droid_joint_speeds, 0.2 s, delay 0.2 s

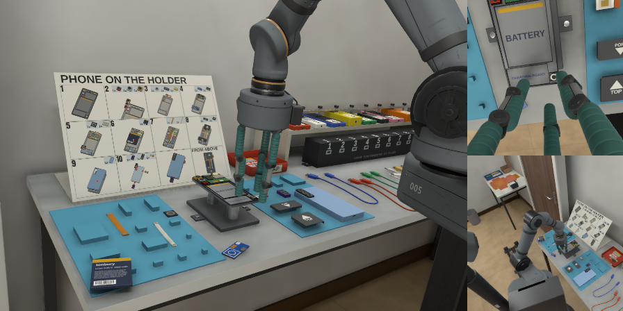R joints -25 91 30 115 -11 38 144, 337 -254 84, 1 -3 -100, -65 -76 2, 42. Torso joints 747. Base. Camera 647 439 390, -34 -89 -30, -94 32 10

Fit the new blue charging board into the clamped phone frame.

[-0.27, 0.03, 0.24, 0.13, 0.13, -0.43, 0.58, 0.67, 0.000, 0.000, 0.000, 0.00]
